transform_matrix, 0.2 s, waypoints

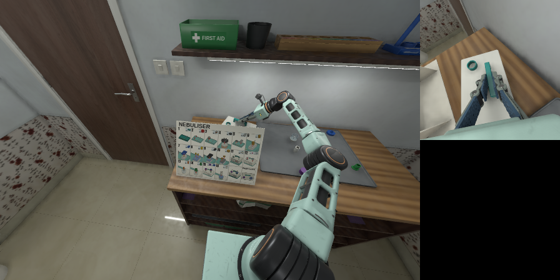R 743 36 126, 25 64 -72, 93 -38 -1, 13. Base. Camera 1 146 691, 69 9 -72, 13 -99 0
matrix: 0.281 0.926 0.252 0.743 0.666 -0.377 0.643 0.036 0.691 -0.013 -0.723 0.126; gripper: 0.013
base: 0.000 0.000 0.000

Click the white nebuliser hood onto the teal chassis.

matrix: 0.280 0.926 0.253 0.743 0.672 -0.377 0.637 0.036 0.685 -0.008 -0.728 0.129; gripper: 0.025
